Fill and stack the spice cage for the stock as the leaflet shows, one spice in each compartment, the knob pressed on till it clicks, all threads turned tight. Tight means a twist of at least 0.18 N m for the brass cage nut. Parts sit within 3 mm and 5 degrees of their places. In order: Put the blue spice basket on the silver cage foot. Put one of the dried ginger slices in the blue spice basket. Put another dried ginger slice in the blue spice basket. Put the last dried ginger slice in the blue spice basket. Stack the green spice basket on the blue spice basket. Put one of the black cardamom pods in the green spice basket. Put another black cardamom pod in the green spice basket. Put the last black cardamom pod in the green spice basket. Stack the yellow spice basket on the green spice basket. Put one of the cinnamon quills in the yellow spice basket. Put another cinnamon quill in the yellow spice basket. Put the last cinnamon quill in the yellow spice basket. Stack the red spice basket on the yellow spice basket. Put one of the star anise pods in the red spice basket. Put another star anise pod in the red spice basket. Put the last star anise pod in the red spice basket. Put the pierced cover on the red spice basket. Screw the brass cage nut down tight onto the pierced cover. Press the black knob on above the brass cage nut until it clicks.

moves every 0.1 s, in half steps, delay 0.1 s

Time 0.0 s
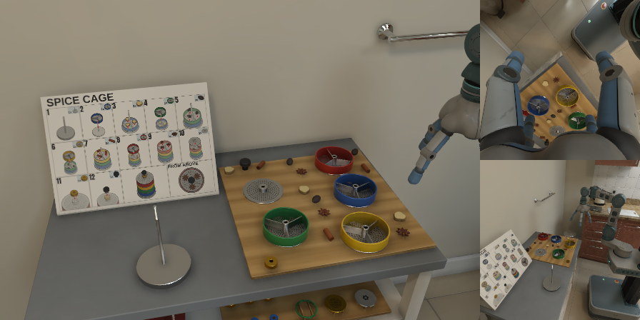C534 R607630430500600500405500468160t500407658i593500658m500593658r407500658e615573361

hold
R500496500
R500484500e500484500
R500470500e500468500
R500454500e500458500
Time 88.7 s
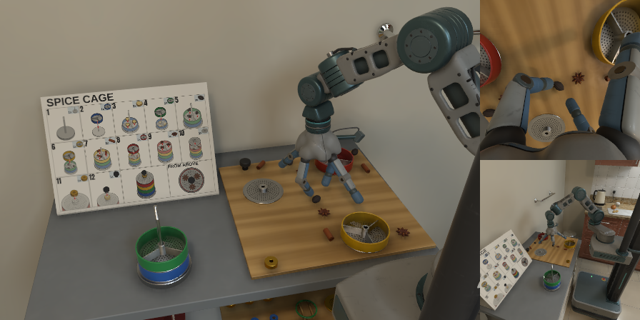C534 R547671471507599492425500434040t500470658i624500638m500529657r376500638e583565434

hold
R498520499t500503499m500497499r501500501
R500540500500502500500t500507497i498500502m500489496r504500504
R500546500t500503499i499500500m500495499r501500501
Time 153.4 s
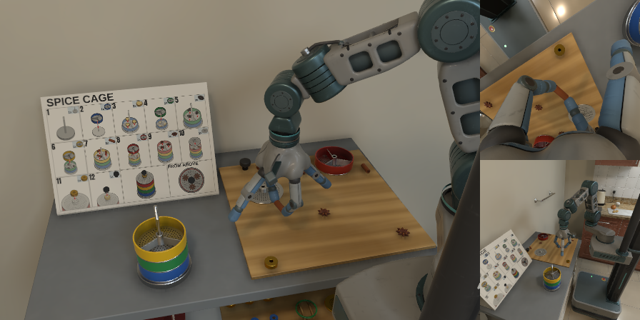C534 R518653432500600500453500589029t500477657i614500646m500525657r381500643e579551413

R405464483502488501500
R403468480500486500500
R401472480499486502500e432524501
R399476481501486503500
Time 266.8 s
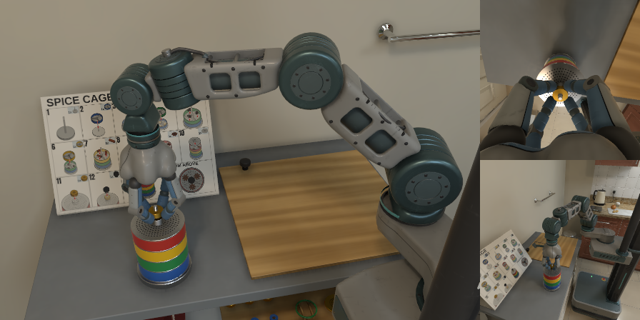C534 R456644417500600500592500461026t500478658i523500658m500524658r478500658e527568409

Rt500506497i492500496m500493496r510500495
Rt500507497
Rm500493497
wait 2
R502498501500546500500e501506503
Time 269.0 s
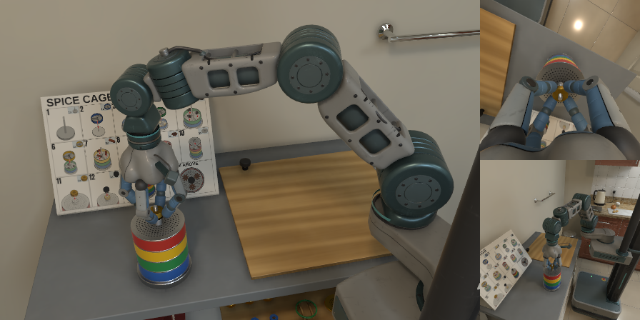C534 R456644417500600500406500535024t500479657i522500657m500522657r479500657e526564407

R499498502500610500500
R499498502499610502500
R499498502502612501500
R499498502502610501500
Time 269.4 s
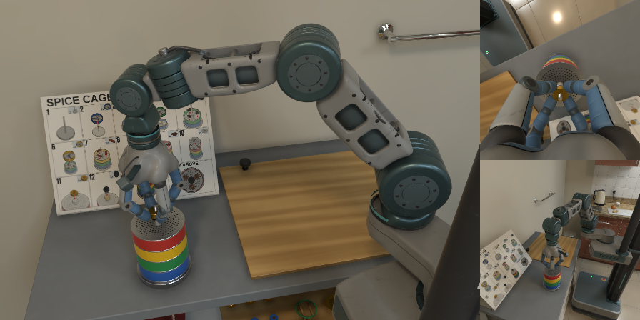C534 R456644417500600500462500593024t500479657i522500657m500522657r479500657e525563407

R499498502500610500500
R499498502499610502500
R499498502500612500500
R499498502500612500500
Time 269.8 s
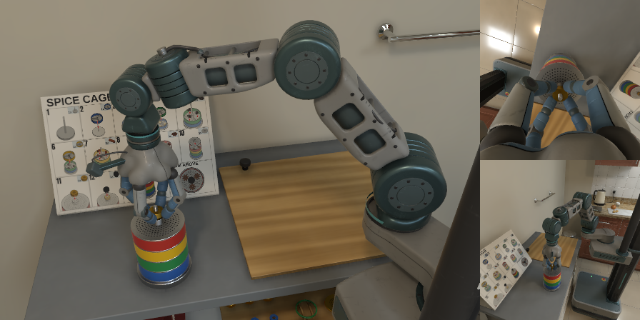C534 R456644417500600500542500591024t500479657i522500657m500522657r479500657e525562406

R501498503502610501500e503498499
R502496501502610501500
R502498501500604500500t500506497i492500496m500492496r509500496
R502498501500566500500t500502499i497500499m500497499r503500499
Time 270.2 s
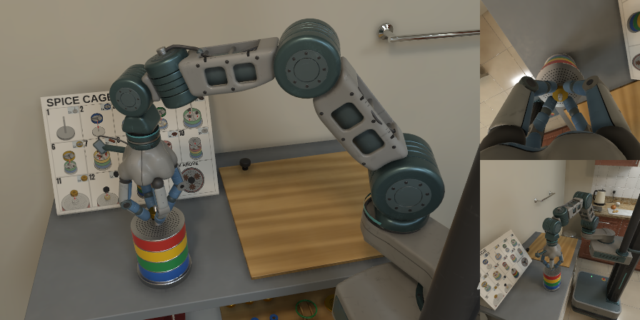C534 R456644417500600500595500531024t500479657i522500657m500522657r479500657e525561405

Rt500499500i501500500m500501500r499500500
Rt500497500i503500500m500503500r497500500
Rt500495500i505500500m500505500r495500500
R500498500500500500500t500494500i505500500m500506500r495500499
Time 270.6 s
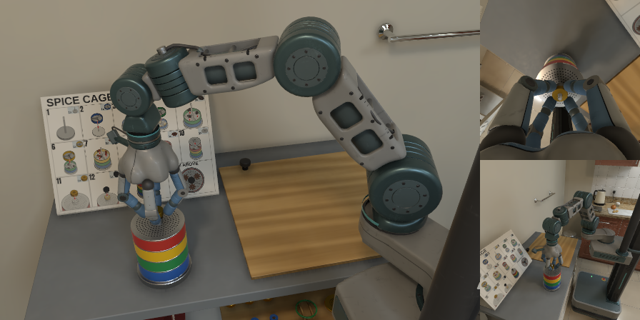C534 R456644417500600500599500512029t500477658i524500657m500524657r476500658e525561405

Rt500496500i503500500m500502500
hold
hold
hold
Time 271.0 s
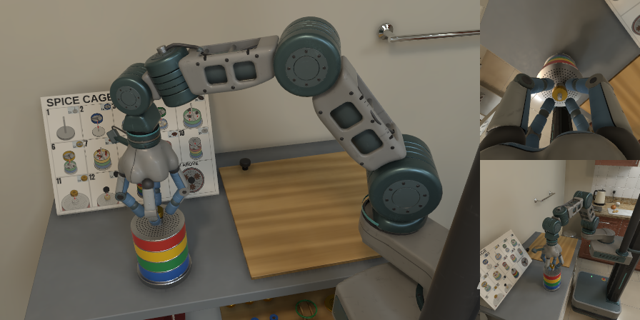C534 R456644417500600500599500512037t500472657i528500657m500527657r472500657e525561405

R500502500
R500502500500492500500
R502502501500454500500
R502500501500414500500
R500500500500394500500
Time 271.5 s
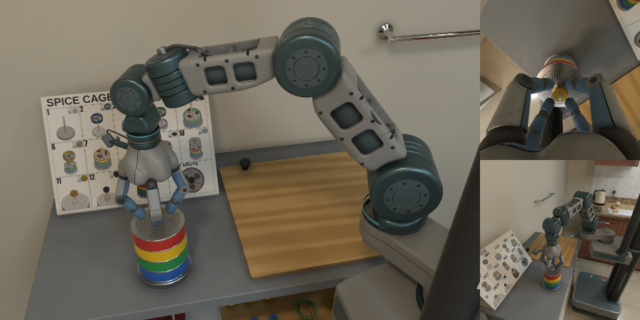C534 R456644417500600500594500535037t500472657i528500657m500527657r472500657e525561405

R500500500500390500500
R500500500500388500500
R500498500500388500500
R500498500500390500500
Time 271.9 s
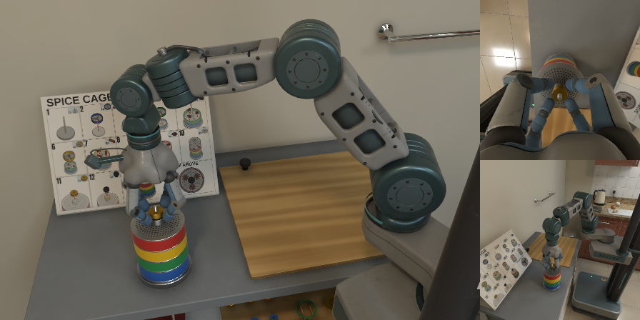C534 R456644417500600500539500592037t500472657i528500657m500527657r472500657e525562406

R500500500500390500500
R500500500498390499500
R502500501498390499500e503512509
R500500500500390500500
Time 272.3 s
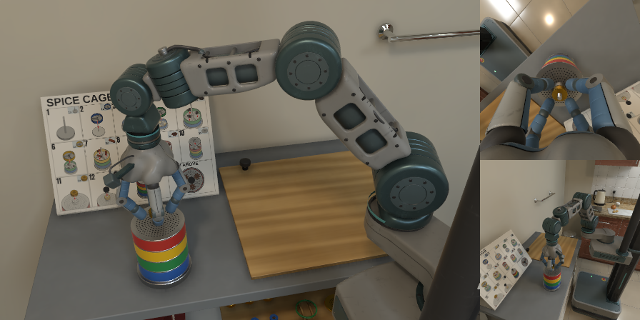C534 R456644417500600500459500591037t500472657i528500657m500527657r472500657e525563407

R502500501500390500500
R500500500500390500500
R500500500500388500500
R500500500500388500500
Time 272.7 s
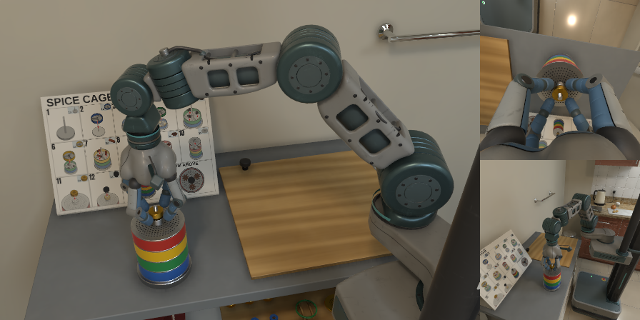C534 R456644417500600500405500532037t500472657i528500657m500527657r472500657e526565408

R500500500500390500500
R500500500500390500500
R500500500500390500500
R500500500500390500500
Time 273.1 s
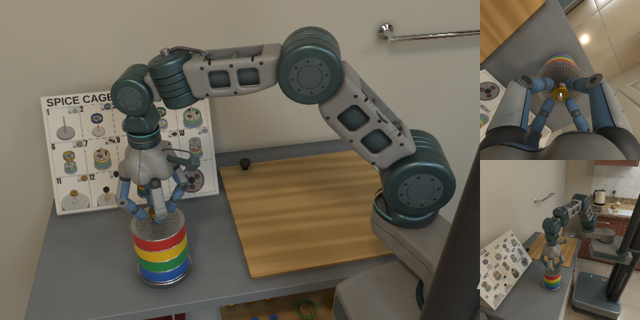C534 R456644417500600500412500452037t500472657i528500657m500527657r472500657e526565408

R500500500500390500500
R502498501500390500500e503512505
R503498499500390500500
R500500500500390500500
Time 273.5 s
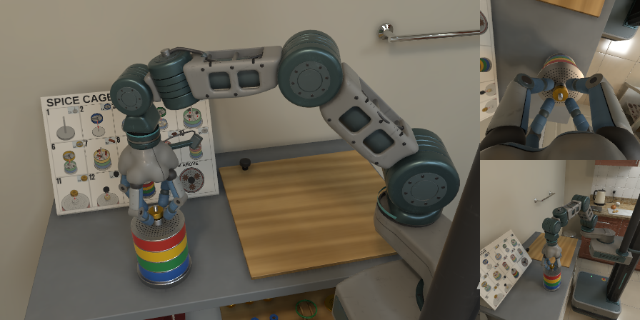C534 R456644417500600500476500403037t500472657i528500657m500527657r472500657e526567409

R498500499500388500500
R500500500500388500500
R502500501499390502500
R500500500499390502500
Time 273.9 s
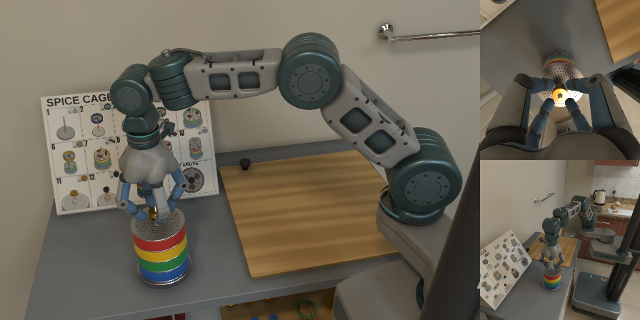C534 R456644417500600500555500416037t500472657i528500657m500527657r472500657e526568409

R500500500500398500500
R500500500500436500500
R500500500500476500500
hold
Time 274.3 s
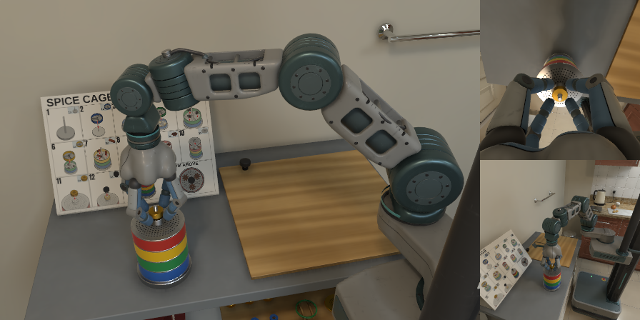C534 R456644417500600500592500461037t500472657i528500657m500527657r472500657e527568409

Rt500505500i496500500m500497500r504500500
hold
Rt500505500i496500500m500496500
Rt500505500i496500501m500496501r504500501
